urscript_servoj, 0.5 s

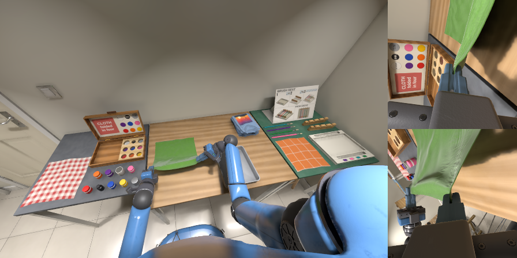R joints 10 10 96 52 -107 20, 493 -115 140, 1 77 -64, -24 -62 -75, 2. L joints -13 -22 122 -17 -42 -70, 483 166 139, 86 0 -50, -50 0 -86, 2. Torso joints 720. Base. Camera 109 -14 845, 66 -12 -74, -18 -98 0
servoj([0.1708, 0.1749, 1.6713, 0.9125, -1.8620, 0.3492]) # right
rq_move(250) # right
servoj([-0.2321, -0.3906, 2.1329, -0.2995, -0.7331, -1.2247]) # left
rq_move(250) # left
set_torso([0.720])
set_base([0.000, 0.000, 0.0000])

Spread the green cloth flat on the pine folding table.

servoj([0.1891, 0.0528, 1.7137, 0.8997, -1.8453, 0.2141]) # right
rq_move(255) # right
servoj([-0.2953, -0.5171, 2.1003, -0.4539, -0.6082, -1.0370]) # left
rq_move(254) # left
set_base([0.000, 0.000, 0.0001])
